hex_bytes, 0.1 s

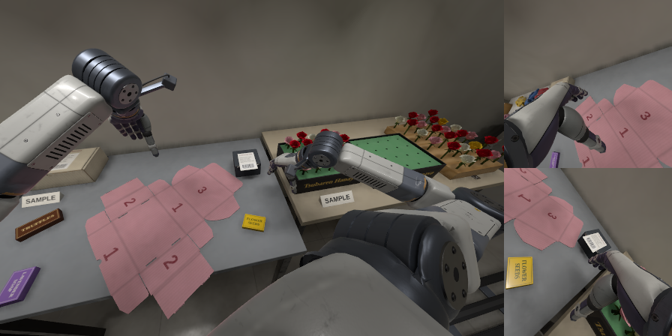R 107 461 415, 0 100 0, -63 0 78, 96, tips 15 -12 123, 21 106 124, 4 106 125, -13 107 122, -28 104 102. L -299 292 409, 0 100 0, 63 0 -78, 96, tips 15 12 123, 21 -106 124, 4 -106 125, -13 -107 122, -28 -104 102. Base. Head -39 44. Camera 596, 0 69 72, 100 0 0

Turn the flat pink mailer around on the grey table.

8008008008008008000008008008008008008008008008008008008008008008008008008008008008000008008008008008008008008008008008008008008008008028197DE800800
